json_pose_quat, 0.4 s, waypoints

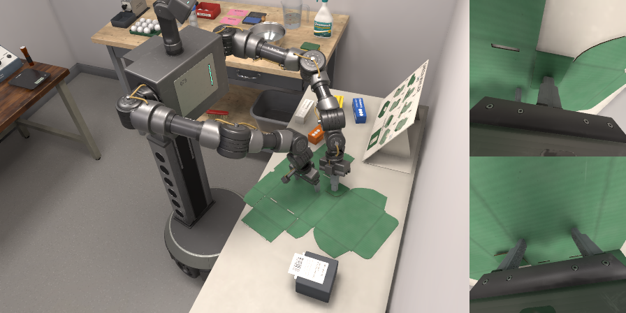R 571 80 17, 3 24 -97, -99 13 0, 90. L 675 112 25, 23 -28 -93, 97 -5 25, 0. Base. Camera 1085 -848 1292, -48 50 -72, 79 61 -11
{"right": {"position": [0.571, 0.080, 0.017], "rotation": [0.092, -0.656, 0.745, 0.081], "gripper": 0.090}, "left": {"position": [0.675, 0.112, 0.025], "rotation": [0.182, 0.726, 0.663, -0.008], "gripper": 0.000}, "base": [0.000, 0.000, 0.000]}

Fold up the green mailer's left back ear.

{"right": {"position": [0.571, 0.081, 0.007], "rotation": [0.092, -0.656, 0.745, 0.078]}, "left": {"position": [0.678, 0.129, 0.091], "rotation": [0.172, 0.725, 0.667, -0.003]}}
